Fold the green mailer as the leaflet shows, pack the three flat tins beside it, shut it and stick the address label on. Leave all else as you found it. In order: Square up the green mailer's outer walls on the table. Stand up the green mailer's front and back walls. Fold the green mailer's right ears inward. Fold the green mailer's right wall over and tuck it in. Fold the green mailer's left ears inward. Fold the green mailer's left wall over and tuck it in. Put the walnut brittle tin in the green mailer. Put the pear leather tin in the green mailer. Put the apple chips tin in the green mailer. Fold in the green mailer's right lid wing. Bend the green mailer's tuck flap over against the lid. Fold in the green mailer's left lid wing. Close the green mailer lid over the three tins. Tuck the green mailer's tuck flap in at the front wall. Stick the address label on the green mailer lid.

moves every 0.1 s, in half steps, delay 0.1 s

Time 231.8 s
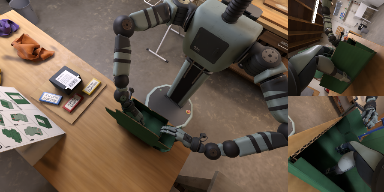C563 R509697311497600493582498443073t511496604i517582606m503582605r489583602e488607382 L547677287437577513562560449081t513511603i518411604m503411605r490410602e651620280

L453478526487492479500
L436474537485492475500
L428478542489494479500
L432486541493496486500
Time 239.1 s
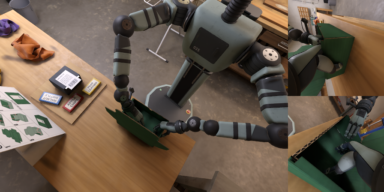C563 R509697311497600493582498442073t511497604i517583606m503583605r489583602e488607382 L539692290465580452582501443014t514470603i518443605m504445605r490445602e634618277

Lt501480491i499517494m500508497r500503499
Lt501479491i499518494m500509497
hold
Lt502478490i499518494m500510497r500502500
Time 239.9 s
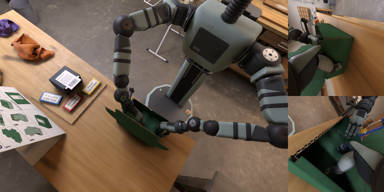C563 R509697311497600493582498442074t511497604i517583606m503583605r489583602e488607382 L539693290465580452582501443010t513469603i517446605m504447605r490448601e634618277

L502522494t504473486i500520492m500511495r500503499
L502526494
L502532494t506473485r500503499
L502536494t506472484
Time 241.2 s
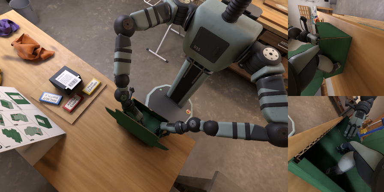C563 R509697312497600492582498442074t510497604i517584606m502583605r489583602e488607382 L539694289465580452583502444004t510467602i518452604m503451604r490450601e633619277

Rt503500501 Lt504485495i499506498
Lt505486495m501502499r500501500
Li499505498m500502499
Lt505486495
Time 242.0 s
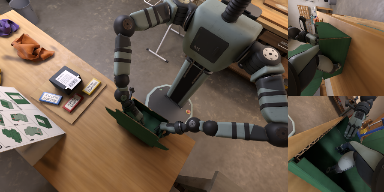C563 R509697312496600493582499442073t510498605i517583606m502583605r489583602e488607382 L539695289466581452583502444005t510469602i517452604m503451604r490451602e633619277

Rt503518501i500493501m501494500 Lt504487496
R500518504t503516501 L508540490t504488496m500501500
Rt503512501i501498500m500499500 L506542492t504490497i500503499
Rt503507501i501501499m500501500 L506544492t504491497i500502499
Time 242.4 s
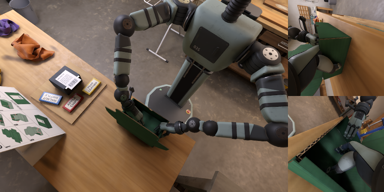C563 R509697312497600493582499442066t509500605i516578607m503578605r489583602e488607382 L539695290466581452583502444005t510469603i517452604m503451604r490451602e633619277

Rt503504501i501503499m500503500 L506544492t504492498m501500500
Rt503502501i501504499 Li500501500
Rt503500501i501504499 Lt504492498m500499500
Rt503500500m500502500
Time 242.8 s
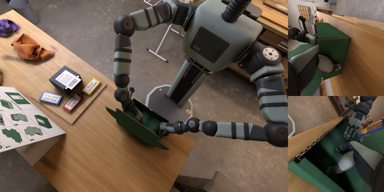C563 R509697312497600493582499442067t509500605i516578607m503580605r489583602e488607382 L539695290466581453583502444007t510470603i517452604m504451604r490451602e633619277

Rt503501500 Lt504492498
Rt503505500i501502499m500499500
Rt503510501i501499500m500497500 Li500500499
Rt503508501i501500499m500498500
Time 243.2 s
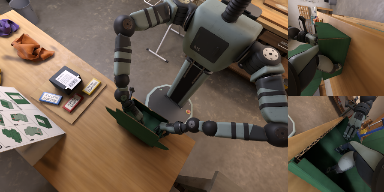C563 R509697312497600493582499443068t509499605i516578607m503581605r489583602e488607382 L539695290466581453583502444007t510471603i517452604m504450604r490451602e633619277

Rt503505501i501502499m500500501 Lt503492498
Rt503502501i501503499
Rt503507500i501502499m500499500r500497500 Lt503493498
Rt504520500i501495500m500495500 L506534492t503496499i500498501m500498501r500498500
Rt505536496i500485501m500490500 L506528492t503504501i500493502m500494501r500493501
Rt505544493i500480500m500488499 L504522494t502509501i500491502m500491501r500490501
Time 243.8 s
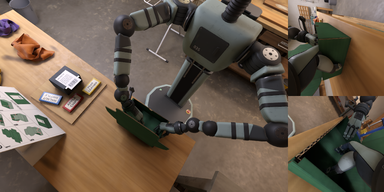C563 R509697312497600493582499442066t510500605i517578607m503579605r489581602e488607382 L539695290466581453583502444008t510471603i517451603m504450604r490451602e633619277

Rt504535494i500485499m500493499 L504516494t502509501i500492501
Rt503510498i501492498m500499500 L502510494r500495500
Rt499472504i502505496m500503501r500492500 L502506494
Rt499466504i502510495m500507501r500496500 L500500496t500501500
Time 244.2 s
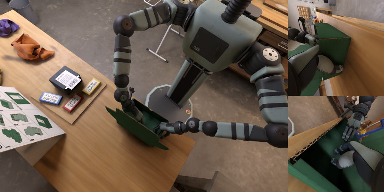C563 R510697311499600492582496443022t514534601i517569607m503569605r489580602e488607382 L539695290466581452582501443026t513480604i517442605m504441605r490441602e633618277

Rt499470502i502514496m500509500r500501500
Rt499470501i500511499m500508500
Rt500467500i499504501
Rt500464498i499499502
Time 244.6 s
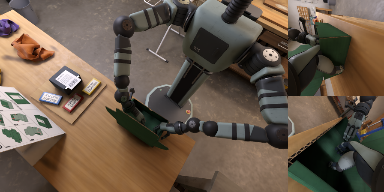C563 R510697311498600493582498443050t513518604i518582604m503578605r489579602e488607382 L539694289465580451582501443026t513480604i517441605m504441605r489441602e633618277

Rt501466495 L500504500
Rt502472493
Rt501492497
Rt500510503i500497501
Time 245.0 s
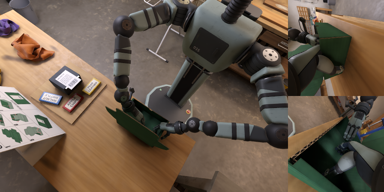C563 R509697311498600493582498443081t513485601i518583605m503582604r489580602e488607382 L539694289465580451582501443026t513480604i517441605m504441605r489441602e633618277

R500500500500500500500t499516504i500496501m500497501 L500500500
Rt499514503i500495501m500496501
R502500500t500511502
Rt499510501i500499500m500499500
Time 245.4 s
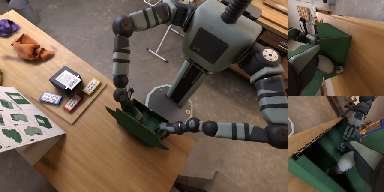C563 R509697311499600492582496443075t513492603i518580606m503580605r489580602e488607383 L539694289465580451582501443026t513480604i517441605m504441605r489441602e633618277

Rt500509501i500501500m500501500
hold
R502508504502500500500t500508501 L504504502
R502514506506502502500 L506508502
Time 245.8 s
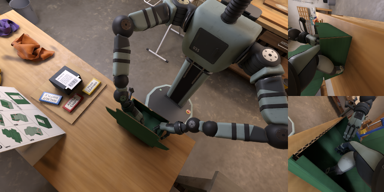C563 R509697311498600493582497443070t512497604i518580606m503580605r489580602e488607382 L539694289465580451582501443026t513480604i517441605m504441605r489441602e633618277

R502516508t501508501 L504506500
L502498500
R500516506504500500500 L500492502
Rt502504501 L500486502
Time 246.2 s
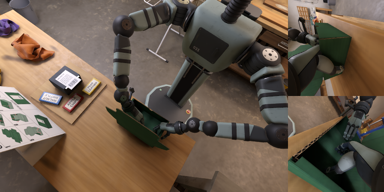C563 R509697311497600494581499442067t511501604i517580605m503581605r489580602e488606382 L539694289466580451582501443026t513480604i517441605m504441605r489441602e633617277

L500468506506498496500
Rt502503501 L503448512518496491500
R500494506 L509432518526490491500
R498464504502502500500m500499500 L515424525530484494500
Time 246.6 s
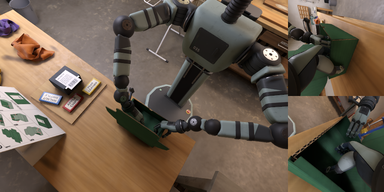C563 R509697311497600495582499442067t512500605i517580606m503580605r489580602e488606382 L540688291469584456583502444026t513480604i517441605m504441605r490441602e634613276

R494428498t501499500 L525424521532480496500e532464502
R496406498500502502500t500497499 L537430516530476498500
R496398504500506500500t499496499 L550446501530474500500
R492398510500508500500 L555462487528474499500
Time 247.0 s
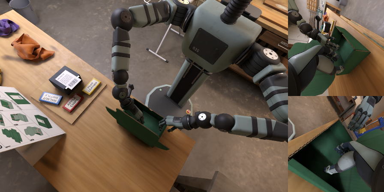C563 R508685311497600496581500441066t513502605i518580606m503580605r489580602e488598384 L545673295477593472590510457026t513480604i517441605m504441605r490441602e641605276

R485414529502516498500e487456549 L559474475528474497500
R479434551504526496500 L562478469528472497500
R474450569504532496500 L564480469528472497500
R474456577502534496500 L564480469528474497500
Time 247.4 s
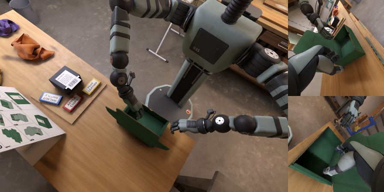C563 R505667316498600497573500432068t513499604i518580606m503580605r489580602e485587396 L558667290481597488596516479026t513480604i517441605m504441605r490441602e656603280

R478464573502532496500 L566480469528474497500
R481470563504528496500 L566480467528474497500
R488480539502518498500 L562482467526474497500
R495492516 L558484469524476497500
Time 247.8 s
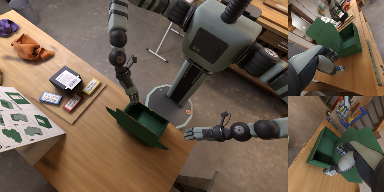C563 R500658332500600500554500416068t513499604i518580606m503579605r489580602e482583417 L573662283484598507599516504026t513480604i517441605m504441605r490441602e674604289

L541488480516482499500
L518494491
hold
hold
